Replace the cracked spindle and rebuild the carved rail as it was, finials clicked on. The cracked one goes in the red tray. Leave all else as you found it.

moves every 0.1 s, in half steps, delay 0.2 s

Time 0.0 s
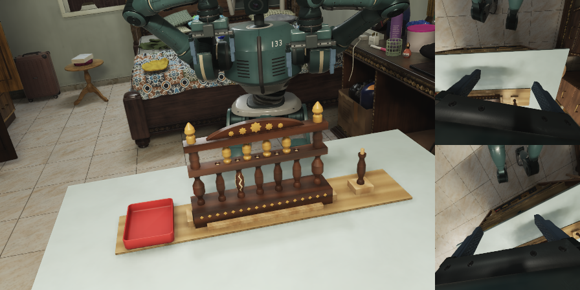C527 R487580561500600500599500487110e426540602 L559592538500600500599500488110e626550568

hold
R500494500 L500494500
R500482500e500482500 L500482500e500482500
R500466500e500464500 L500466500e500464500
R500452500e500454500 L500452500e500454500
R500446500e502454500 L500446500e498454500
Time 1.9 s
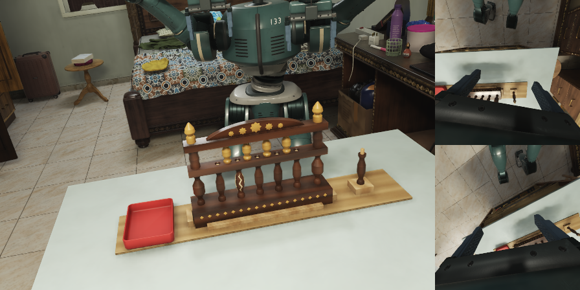C527 R487561561500600500599500487110e426521602 L559572538500600500599500488110e626530568

B524476541
B529472550
B531470553
B530471551
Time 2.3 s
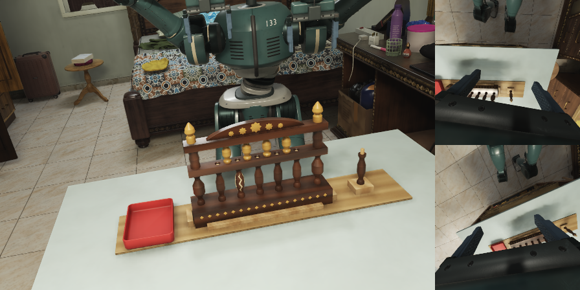C527 R486561551500600500600500497110e422521589 L560572534500600500600500498110e624530570

B527474546
B522480537
B514487524
B505495510
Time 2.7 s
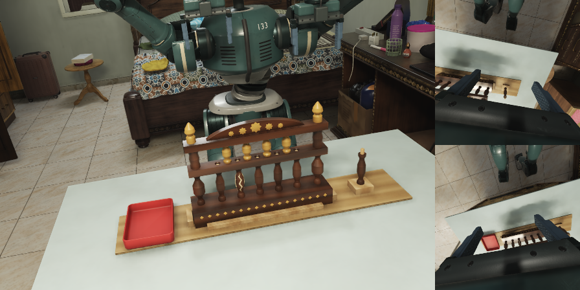C527 R486561533500600500599500511110e417521561 L562572528500600500599500512110e620530573

hold
R501498504
hold
hold
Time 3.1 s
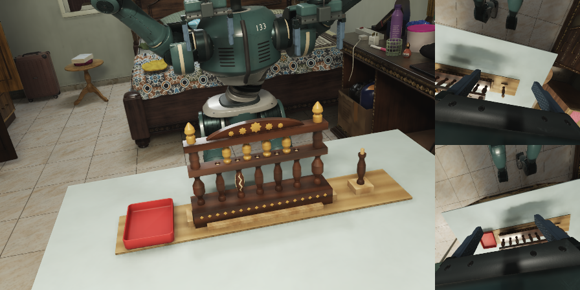C527 R487561530500600500599500514110e417521553 L563572527500600500599500515110e619530574

hold
hold
R499502494502504500460 L495500497500496502460
R498504484502510498460 L488502490503492504460
R496508472504516497460 L479504481505484507460
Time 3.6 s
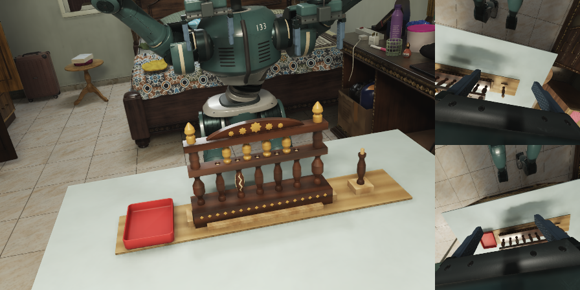C527 R487561531500600500599500514110e417521553 L563572527500600500599500515110e619530574

R494512460505524495460 L472506472506478511460
R492514449509532495460 L462506465506472515460
R491514441509536493500 L458506460507466517460
R493516438509536493500e504510485 L455506458507466517460
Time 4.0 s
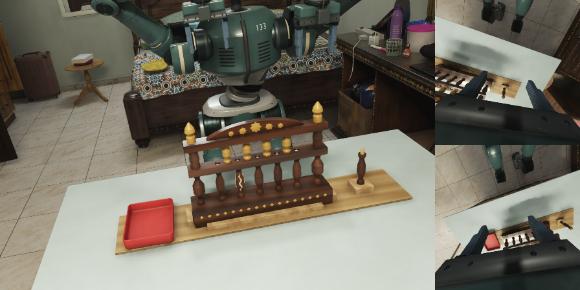C527 R486563525502600503600498503081e417522552 L559573523495600503596504526079e616530571

R493516440509536493500e506508487 L455506458509466517460
R493516440509536493500 L456506460509466517460
R491516439509538493500 L455508458507466517460e474502476
R491516439509538495500 L455506458507466517466
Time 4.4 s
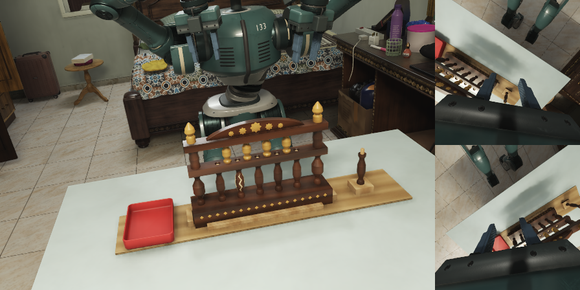C527 R484566512509599509597493475050e417525548 L549574514481598506586513550043e611531564

R493516440509536495500 L455504458507466517500
R493516438507536493500 L457506456507466517500
R493516438507536493500 L457506456509466517500
R493516438509538493500e517512481 L455504458509466517500
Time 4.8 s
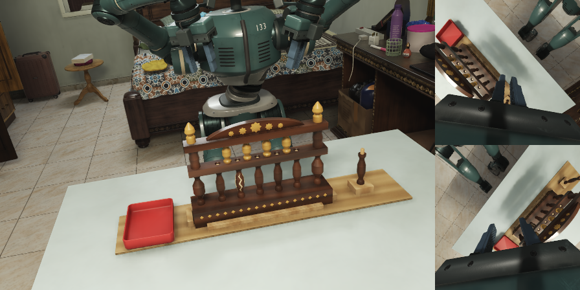C527 R482569499517598512586492449050e419528543 L540576505468595505568520571007e605533559

R493516438509538493500e519512479 L455504458507466517500
R493516438509538493500e519516477 L457506456507466517500
R493516436509536493500e523518476 L457504454507466517500
R493516436509536493500 L457506454507466517500
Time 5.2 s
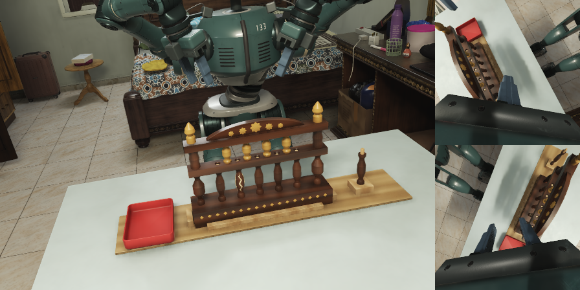C527 R480573486525596513568492427050e423532539 L530577496456590500545522587000e600535554

R493516436509536495500 L457504456507466517500
R491516437509538495500 L459504456509466517500
R491516437507538493500 L457504454509466517500
R494514444507532493500 L459504456507466517500e474504486
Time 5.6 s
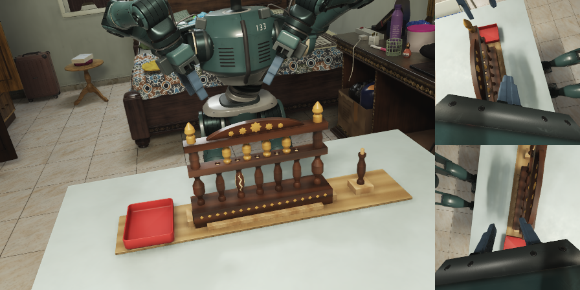C527 R479576472534593512545495411050e428536533 L521578486446584492519521596000e595538550

R495512452507528495500 L459504456507466517500e472502488
R497510464506522497500 L459504454507466517500
R496506476502514498500 L459506454509466517500
R498502488 L459504454509464517500
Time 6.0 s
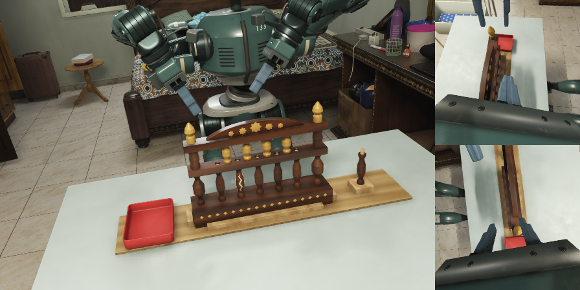C527 R477579460540591508521499402050e435542527 L512579476439577482491516598000e589539546

R499500496500502500500 L461504455506466515500
R500500500 L464506459506468515500
L468504462506472513500
L475502471504480512500
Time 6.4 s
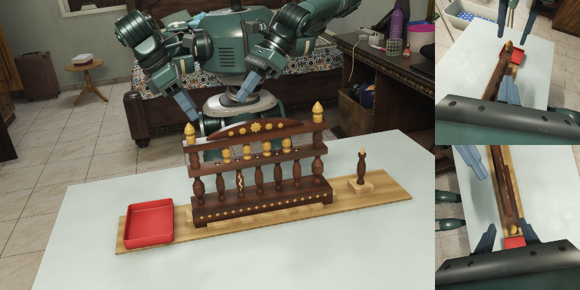C527 R476580457542591506515500401050e438544526 L503580466436571471465507593000e581541543

L483502482503486508500
L495502491
hold
hold
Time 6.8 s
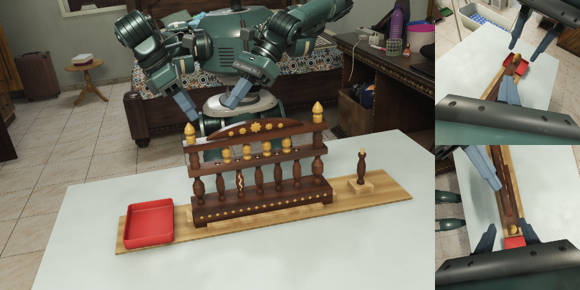C527 R476580457542591506515500401050e438544526 L498581460436567463450500587000e575543542

hold
R500506500500500500489 L500510498
R498516498 L499524494
R495530495 L501538490
R493542493 L500544488500498500500
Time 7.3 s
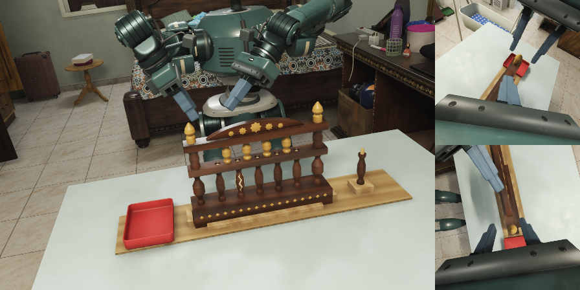C527 R476580457542591506515500401049e438544526 L498581459436567463450500586000e575543541

R493548495 L501540490
R493548495 L499530496
R493536495 L500520500
R495524495
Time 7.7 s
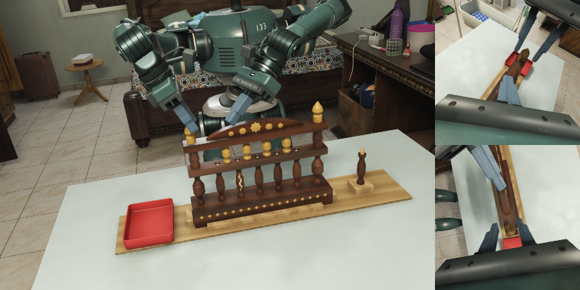C527 R475588456542591506515500401039e435547525 L497589457436567462449500586000e575548540

R499512496
hold
hold
R500500498500500500461
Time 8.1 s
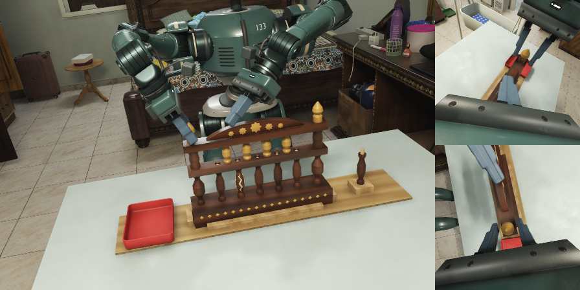C527 R474594455542591506515500401039e434550525 L497589457435565461449500586000e575548539

hold
hold
hold
hold
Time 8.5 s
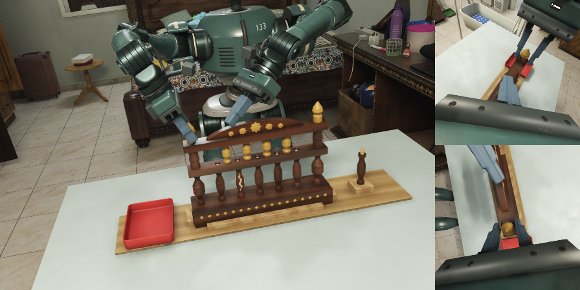C527 R474594455542591506515500401027e434550525 L497589457435565461449500586000e575548539

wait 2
R500498498 L504522501
R500496498 L504526501
R500488500 L502530502
R500478500 L502534502
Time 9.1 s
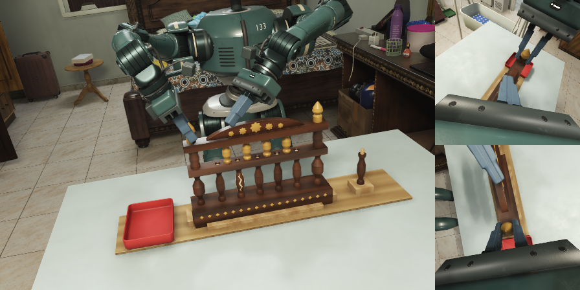C527 R474594455542591506515500401021e434550525 L497589457435565461449500586000e575548539

R500470498 L505534503
R500480498
R501486496
R501490496
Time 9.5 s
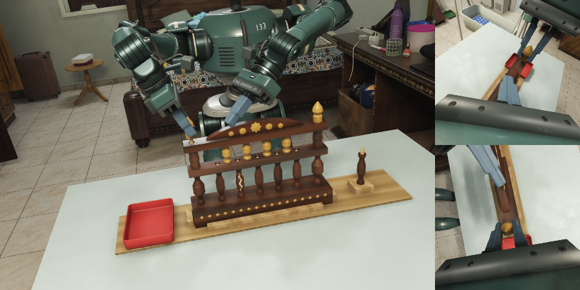C527 R474590456542591506515499401021e435548525 L497589457435564460449501586000e575549539

hold
hold
hold
hold
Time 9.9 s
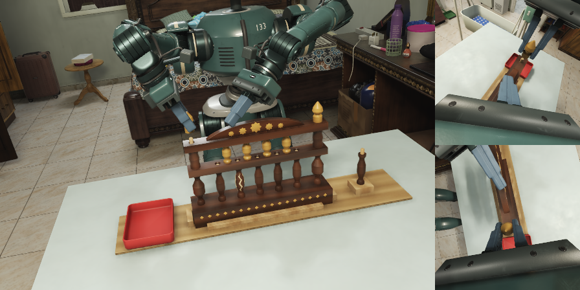C527 R474587456542591506515500401021e436548525 L497589457434564460449501586000e576549539

hold
R501506494
hold
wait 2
R497502505 L504526501
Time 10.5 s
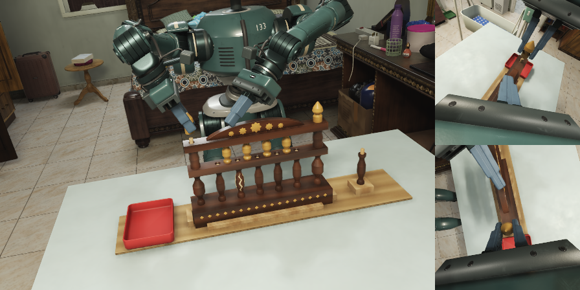C527 R474588455542591506515500401021e437548524 L497589457434564460449501586000e576549539

R490500518 L504516501
R478496540e436468534 L504498501505502493500
R470494559e414472545 L509476503
R464500572e402488551 L519460505503504493500
